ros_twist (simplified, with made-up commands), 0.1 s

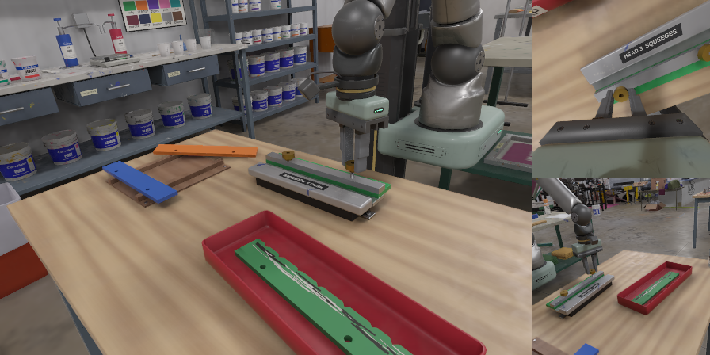R 32 -463 79, 0 -1 -100, -94 35 0, 27. Base. Camera 329 -962 341, -65 61 -44, 71 70 -9

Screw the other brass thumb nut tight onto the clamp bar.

twist: {linear: {x: 0.002, y: 0.002, z: -0.019}, angular: {x: 0.00, y: 0.00, z: 0.00}}
gripper: {position: 0.017}
cmd_vel: {linear: {x: 0.000, y: 0.000}, angular: {z: 0.00}}
